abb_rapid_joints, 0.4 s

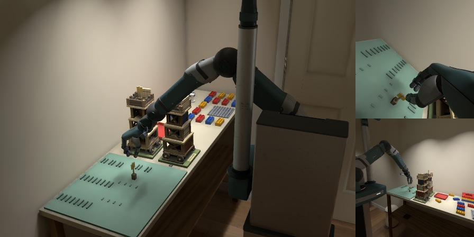R joints -90 43 91 7 2, 49 657 134, -2 2 -100, 4 100 2, 16, tips 15 31 124, 21 62 125, 4 63 125. Torso joints 676. Base. Camera -1066 -63 931, 82 37 -44, 40 -92 -3
MoveAbsJ [-89.5,43.2,91.4,7.1,2.1], vmax, fine, tool0;
g_MoveTo 16.3;
Set_thumb [15.1,31.3,124.3];
Set_index [20.6,62.3,125.3];
Set_middle [4.5,62.8,125.5];
Set_torso [676.5];
Set_base [0.0,0.0,0.0];

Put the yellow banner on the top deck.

MoveAbsJ [-89.7,44.6,91.5,5.4,2.3], vmax, fine, tool0;
g_MoveTo 16.2;
Set_thumb [15.2,31.9,124.2];
Set_index [20.6,62.0,125.6];
Set_middle [4.5,62.4,125.4];
Set_base [-0.1,0.0,0.0];
